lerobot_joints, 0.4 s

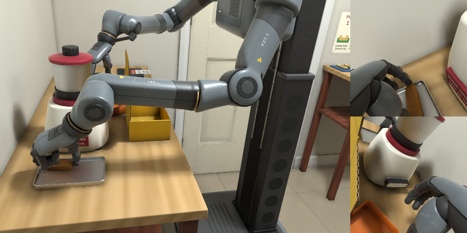R joints 29 44 -46 111 44 -59 14, 551 -77 110, -1 0 -100, 72 69 0, 60, tips 17 9 124, 27 85 125, 6 85 125, -16 85 121. L joints 19 20 -2 77 32 -58 7, 651 305 27, 0 -27 -96, -100 -4 1, 46, tips 17 -4 123, 28 -90 125, 6 -44 68, -13 -41 61. Torso joints 701. Base. Camera 518 987 462, -21 -88 -42, -98 20 5
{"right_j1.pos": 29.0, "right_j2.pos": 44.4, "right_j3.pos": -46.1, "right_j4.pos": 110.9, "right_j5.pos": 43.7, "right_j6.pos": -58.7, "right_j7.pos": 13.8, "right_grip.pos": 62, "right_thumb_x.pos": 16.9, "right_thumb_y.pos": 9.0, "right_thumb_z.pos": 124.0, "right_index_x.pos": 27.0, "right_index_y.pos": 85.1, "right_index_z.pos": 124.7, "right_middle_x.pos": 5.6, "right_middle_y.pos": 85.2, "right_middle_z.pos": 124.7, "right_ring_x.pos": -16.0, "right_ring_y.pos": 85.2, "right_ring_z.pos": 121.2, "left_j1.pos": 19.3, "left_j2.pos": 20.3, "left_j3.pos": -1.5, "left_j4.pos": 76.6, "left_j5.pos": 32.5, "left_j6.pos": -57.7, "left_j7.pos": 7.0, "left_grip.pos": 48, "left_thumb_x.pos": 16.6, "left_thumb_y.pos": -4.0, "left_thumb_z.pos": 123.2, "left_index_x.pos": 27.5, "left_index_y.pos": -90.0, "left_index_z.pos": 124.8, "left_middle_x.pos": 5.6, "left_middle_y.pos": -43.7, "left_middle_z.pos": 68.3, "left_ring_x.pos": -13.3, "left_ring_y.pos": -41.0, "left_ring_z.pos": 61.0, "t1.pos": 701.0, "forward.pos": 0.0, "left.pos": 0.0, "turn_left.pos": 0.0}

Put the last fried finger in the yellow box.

{"right_j1.pos": 29.0, "right_j2.pos": 44.4, "right_j3.pos": -46.1, "right_j4.pos": 111.0, "right_j5.pos": 43.7, "right_j6.pos": -58.7, "right_j7.pos": 13.8, "right_grip.pos": 62, "right_thumb_x.pos": 17.0, "right_thumb_y.pos": 8.8, "right_thumb_z.pos": 124.0, "right_index_x.pos": 27.0, "right_index_y.pos": 85.5, "right_index_z.pos": 124.7, "right_middle_x.pos": 5.6, "right_middle_y.pos": 84.3, "right_middle_z.pos": 124.7, "right_ring_x.pos": -16.5, "right_ring_y.pos": 85.0, "right_ring_z.pos": 121.2, "left_j1.pos": 18.8, "left_j2.pos": 21.1, "left_j3.pos": -1.0, "left_j4.pos": 80.8, "left_j5.pos": 32.7, "left_j6.pos": -61.2, "left_j7.pos": 8.1, "left_grip.pos": 33, "left_thumb_x.pos": 17.0, "left_thumb_y.pos": -8.9, "left_thumb_z.pos": 123.5, "left_index_x.pos": 27.5, "left_index_y.pos": -84.7, "left_index_z.pos": 125.0, "left_middle_x.pos": 5.6, "left_middle_y.pos": -43.7, "left_middle_z.pos": 67.7, "left_ring_x.pos": -13.2, "left_ring_y.pos": -41.3, "left_ring_z.pos": 60.7, "t1.pos": 701.0, "forward.pos": 0.0, "left.pos": 0.0, "turn_left.pos": 0.0}
